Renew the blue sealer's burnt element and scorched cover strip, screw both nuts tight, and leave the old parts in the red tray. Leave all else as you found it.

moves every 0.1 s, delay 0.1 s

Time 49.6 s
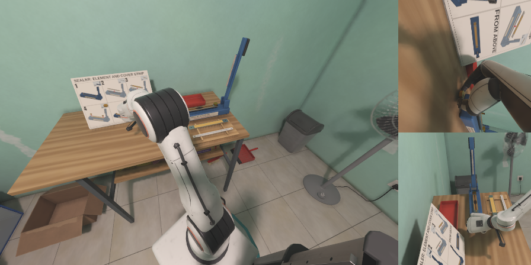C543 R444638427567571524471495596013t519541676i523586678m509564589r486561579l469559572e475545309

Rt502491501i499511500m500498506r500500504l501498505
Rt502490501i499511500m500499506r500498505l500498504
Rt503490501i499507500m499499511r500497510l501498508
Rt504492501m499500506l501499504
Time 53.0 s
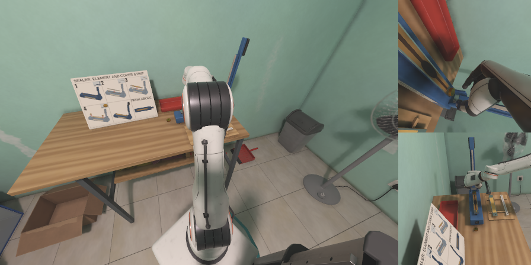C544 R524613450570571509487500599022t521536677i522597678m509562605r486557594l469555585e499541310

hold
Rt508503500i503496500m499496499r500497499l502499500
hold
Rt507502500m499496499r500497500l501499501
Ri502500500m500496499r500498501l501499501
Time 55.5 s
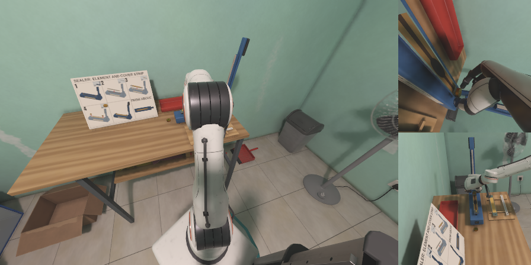C544 R527620449570571509487500599011t530538677i530593678m508548617r487543612l474546601e500541311

R508498489
R496499498
R490500502
R489499500i499498500
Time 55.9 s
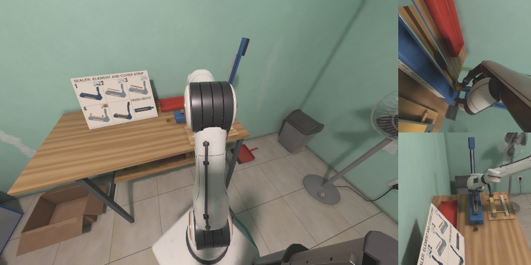C544 R527620447570571509487500599011t530538677i530595678m508548617r487543612l474546601e500540309

R490499498i499497500
R490499497i499495499
R492499495i500491498
R493499493i501489497
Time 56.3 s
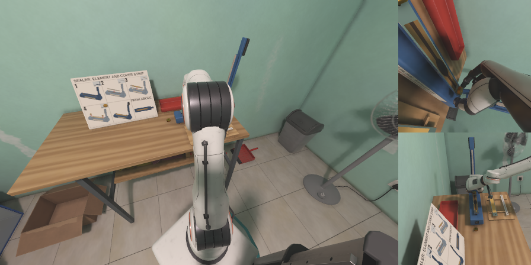C544 R524619446570571509487500599012t530539677i529596679m508548617r487543612l474546601e499540309

R494499491i502487496
R495499494i501486496
R494500513i499485495
R494500531i498487496
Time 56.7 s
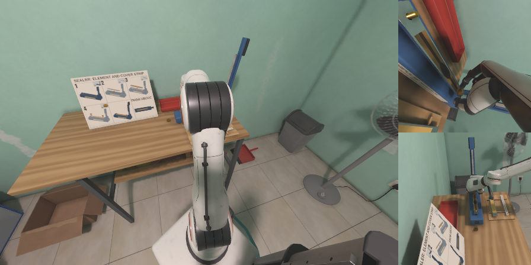C543 R521619448570571510487499599006t530538677i531585675m508548617r487543612l474546601e498541311

R498500523i498500500
R504499504i499509503
R510499495t499508499i500511504
R512499494t498511498i501508502
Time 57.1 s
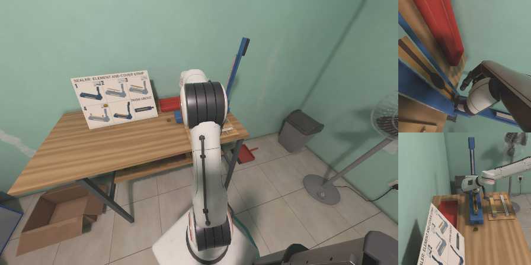C543 R521620452570571509488500599011t533536677i529591678m508548617r487543612l474546601e498543315

R513499497t495512498
R514499500t492513497
R514499503t493513498
R513498506t496514497
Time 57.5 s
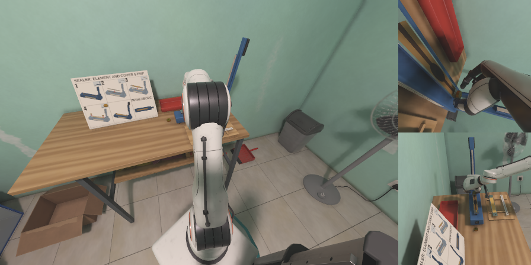C543 R526620452570571508488500599011t528538677i530593678m508548617r487543612l474546601e499542314

R511498508t502514497
R509498505t504511498
R506499487t504505499
R502499471t502496501
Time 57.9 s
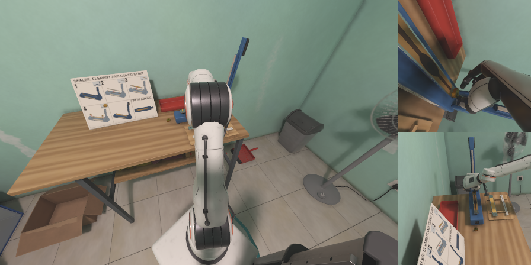C544 R530620451570571509487500599000t528549675i530593678m508548617r487543612l474546601e500542313

R497497478t501485502
R492498494t502489502
R490500502499501500500t502496501i500500501
R489500500i500499501
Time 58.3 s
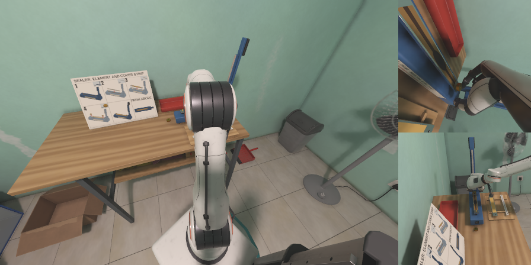C544 R527619447570571509487500599013t531537677i530595678m508548617r487543612l474546601e500540309

R490498498i499497500
R491499497i499494499
R492499495i500491498
R493499493i501490497
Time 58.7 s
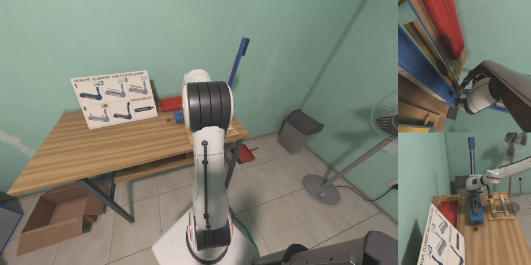C544 R523619446570571509487500599013t531538677i530596679m508548617r487543612l474546601e499540309

R494499491
R495499494i501489497
R494499513i499487496
R494500531i498488496
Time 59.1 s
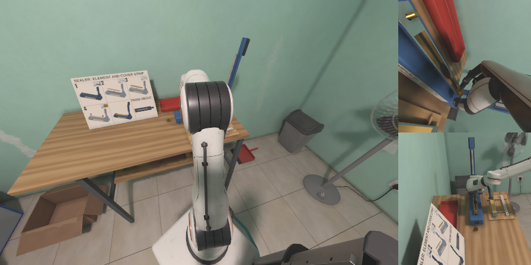C543 R520619450570571509487500599007t531538677i530585675m508548617r487543612l474546601e498541311

R498500523i498499500
R504499503i500507503
R510498494t499507499i501509503
R512499494t497509497
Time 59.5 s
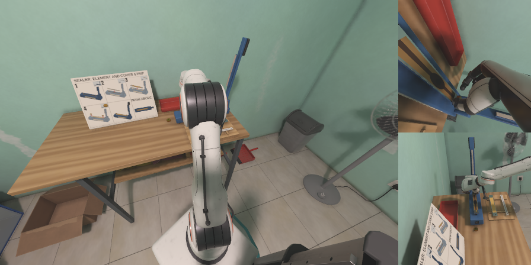C543 R521619452570571508488501599010t533537677i530590678m508548617r487543612l474546601e498543315

R513499497t494509497i500503500
R514499500t491508497
R515499503t491508498i500501500
R513498504t494511499
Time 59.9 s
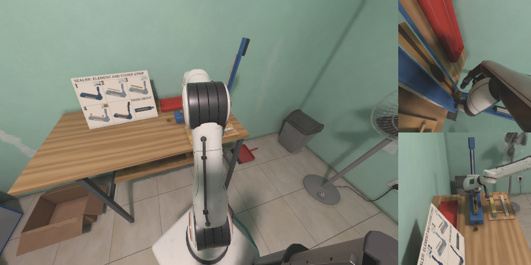C543 R526620452570571508488501599011t526538676i530593678m508548617r487543612l474546601e499543314

R505497498t499512500
R498497491t504510500
R497498491t503506500
Rt503500500
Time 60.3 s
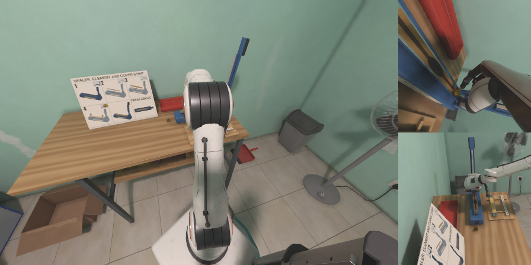C543 R527619450570571509487500599003t526546677i530593678m508548617r487543612l474546601e499542312

Rt502493501
Rt502487500
R501498498t503486500
R507498491t504496500
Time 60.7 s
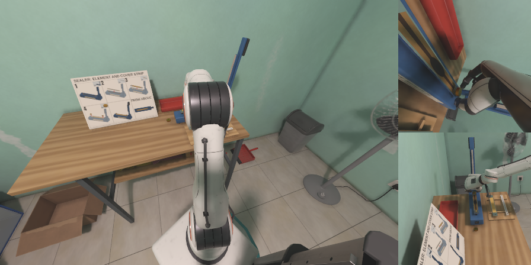C544 R527619450570571509487500599016t528534677i530593678m508548617r487543612l474546601e499542312

R512499485t503504500
R506499490t501506500
R496499499t500504500
R490499502i500499500
